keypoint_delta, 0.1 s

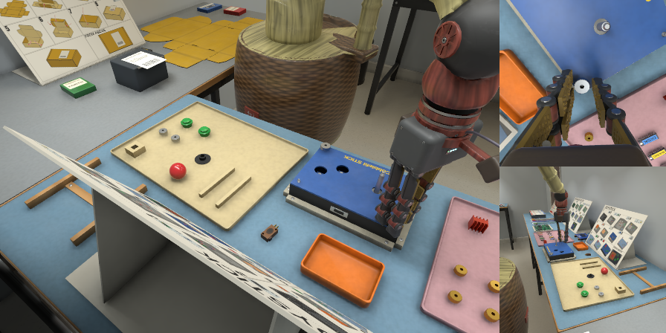R 232 395 323, 0 100 -1, 91 0 41, 25. Camera 457, -1 66 75, 100 1 0

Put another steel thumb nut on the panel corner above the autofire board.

R498489501501500499501500500
